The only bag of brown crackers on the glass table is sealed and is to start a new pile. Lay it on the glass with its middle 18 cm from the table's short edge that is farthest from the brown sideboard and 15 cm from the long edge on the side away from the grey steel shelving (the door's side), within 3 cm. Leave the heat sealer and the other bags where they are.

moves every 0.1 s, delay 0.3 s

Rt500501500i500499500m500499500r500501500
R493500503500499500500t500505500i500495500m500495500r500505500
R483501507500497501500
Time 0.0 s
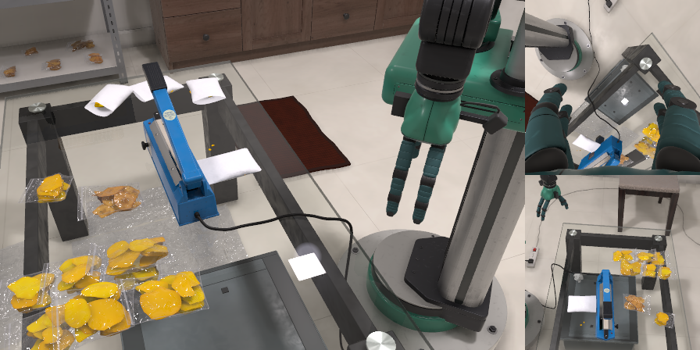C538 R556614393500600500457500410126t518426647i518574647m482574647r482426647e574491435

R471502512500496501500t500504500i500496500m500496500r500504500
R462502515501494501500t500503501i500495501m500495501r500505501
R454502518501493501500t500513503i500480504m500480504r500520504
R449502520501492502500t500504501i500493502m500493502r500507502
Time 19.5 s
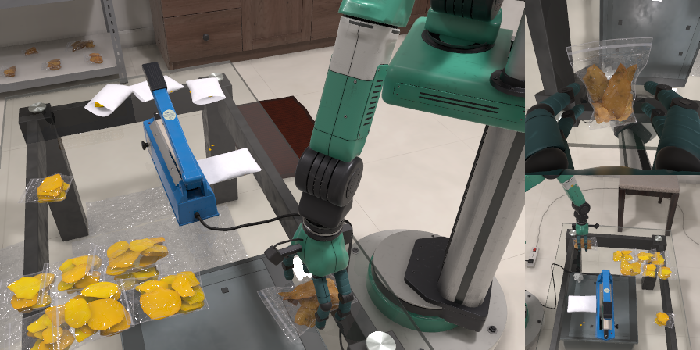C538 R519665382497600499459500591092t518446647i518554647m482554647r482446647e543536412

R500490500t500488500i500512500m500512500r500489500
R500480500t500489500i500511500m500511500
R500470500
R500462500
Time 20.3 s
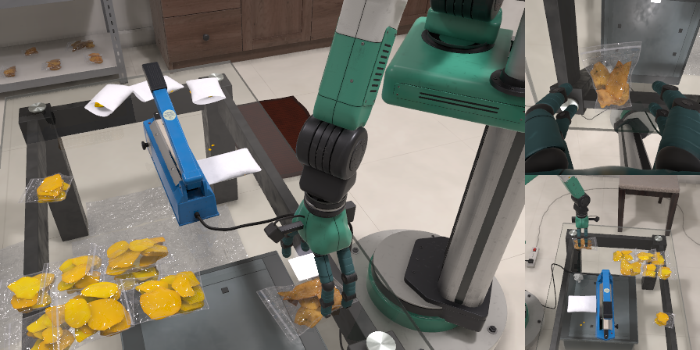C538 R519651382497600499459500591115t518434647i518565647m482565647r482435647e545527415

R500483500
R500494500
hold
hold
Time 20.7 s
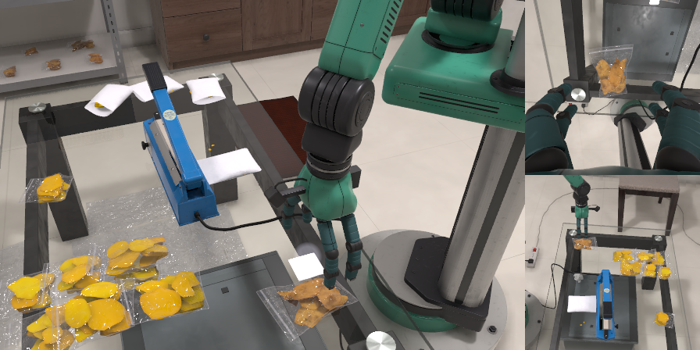C538 R519635382497600498459500591115t518434647i518565647m482565647r482435647e549515421

hold
R500500500
hold
hold
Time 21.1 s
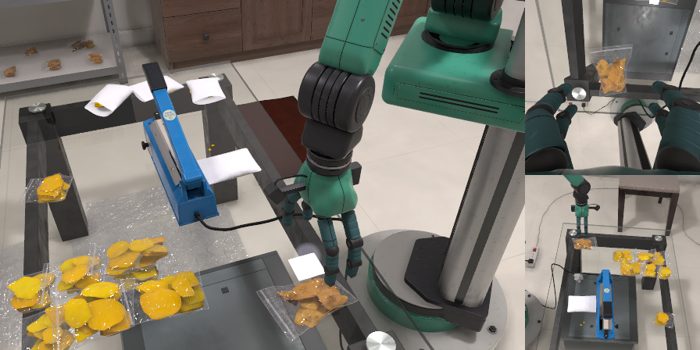C538 R520635382497600499459500591115t518434647i518565647m482565647r482435647e550514422

hold
hold
hold
hold
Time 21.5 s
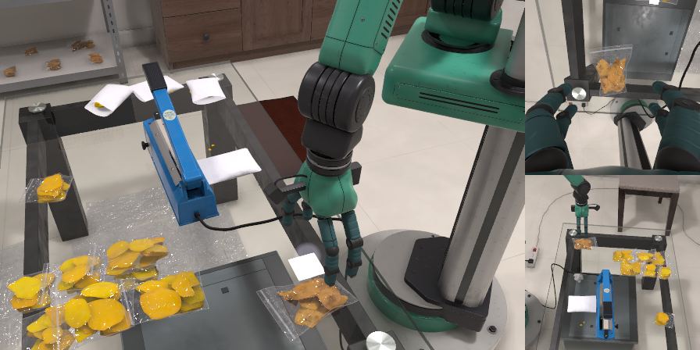C538 R520635382497600499459500591115t518434647i518565647m482565647r482435647e550514422

done
